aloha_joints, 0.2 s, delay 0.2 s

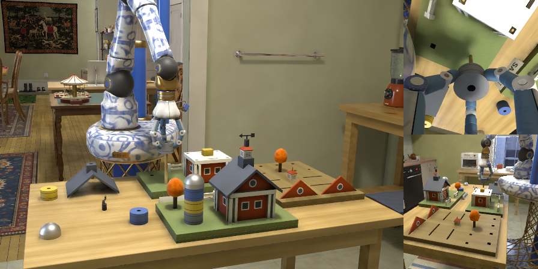R joints -46 10 -4 137 1 33 23, 284 205 144, 1 0 -100, 94 33 1, 43, tips 0 -28 145, 26 15 146, -26 16 146. Torso joints 581. Base. Camera 1735 367 488, -98 -3 -21, -4 100 2
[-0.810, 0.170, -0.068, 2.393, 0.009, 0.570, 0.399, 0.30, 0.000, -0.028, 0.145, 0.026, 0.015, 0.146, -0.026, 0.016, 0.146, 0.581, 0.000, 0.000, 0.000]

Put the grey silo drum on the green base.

[-0.815, 0.189, -0.068, 2.398, 0.001, 0.544, 0.412, 0.20, 0.000, 0.004, 0.129, -0.014, -0.007, 0.118, 0.013, -0.006, 0.118, 0.581, 0.000, 0.000, 0.000]
